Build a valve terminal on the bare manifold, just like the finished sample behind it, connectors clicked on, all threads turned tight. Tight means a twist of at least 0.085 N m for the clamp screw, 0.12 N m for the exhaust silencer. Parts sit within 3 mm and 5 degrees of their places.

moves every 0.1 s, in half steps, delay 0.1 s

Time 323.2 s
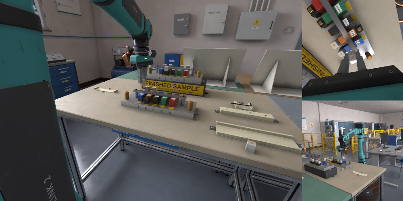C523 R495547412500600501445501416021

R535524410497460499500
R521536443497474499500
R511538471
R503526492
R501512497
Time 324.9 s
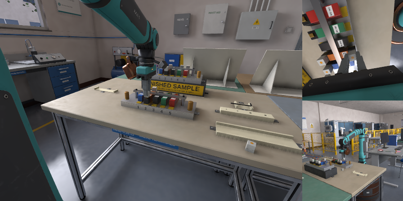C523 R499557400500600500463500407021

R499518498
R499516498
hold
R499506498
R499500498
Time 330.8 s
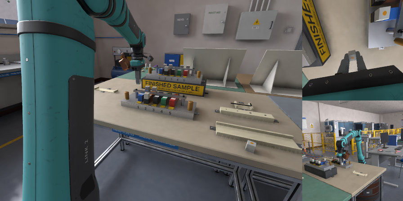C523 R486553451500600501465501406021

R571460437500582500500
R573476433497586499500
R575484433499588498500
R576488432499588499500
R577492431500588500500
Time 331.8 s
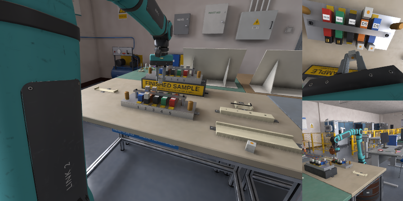C523 R519547422500600500401500513021

R558524446500552498500
R537536464500530498500
R518540484
R503528497
R499512498500500500500
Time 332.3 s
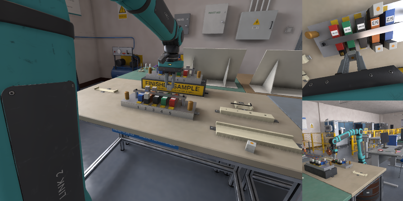C523 R528554415500600500407500536021

hold
hold
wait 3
R497498499
R496498500
hold
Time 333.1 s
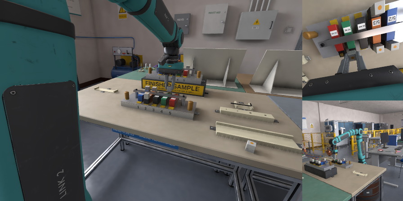C523 R527555415500600500407500536021

R498498501
hold
hold
R499498498
R499500498
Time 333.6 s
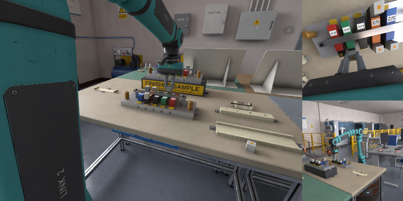C523 R527555416500600500407500536021

R499504498
R499508498
R499512498
R499514498
R499516498
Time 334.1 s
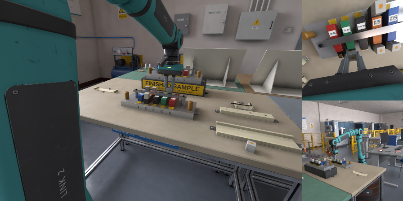C523 R527557416500600500407500536021

R499518498
R499522498
hold
R499524498
R499520498
R499514498500500500500
R499510498
R499508498
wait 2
R499500498
R499494498
R499488498
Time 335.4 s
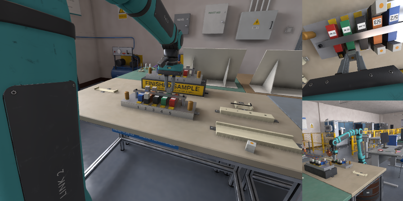C523 R527557415500600500407500537021

R499484498500508500500
R499486498500544500500
R499492498500584500500
R499496498500614500500
R499498498500624500500
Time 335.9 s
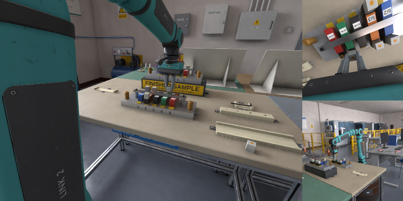C523 R527555415500600500423500564021

R499498499500626500500
R498498499500626500500
R499498497500626500500
R498498498500618500500
R498498498500582498500
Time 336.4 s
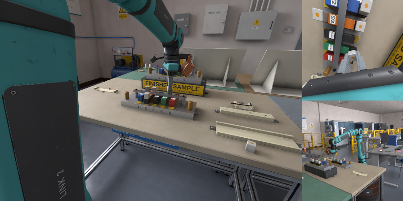C523 R527555415500600500510500599021

R500496498498540498500
hold
R500498500500502500500
hold
R499498498
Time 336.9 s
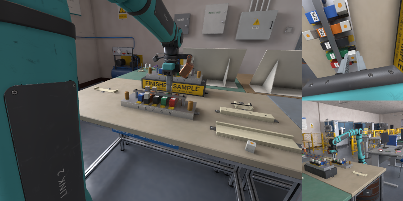C523 R527555415501600499536500593021

hold
hold
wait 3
R499500498501500502500
R499504498
R499510498
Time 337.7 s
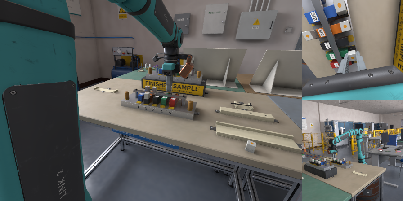C523 R527555415500600500536500593021

R499514498
R499516498
R499518498
R499518498
R499518498
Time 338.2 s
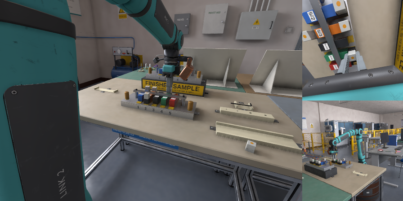C523 R527557415500600501536500593021

hold
hold
R499502496
R499498496
R499494496
hold
R499492496
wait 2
R499492498500500500510
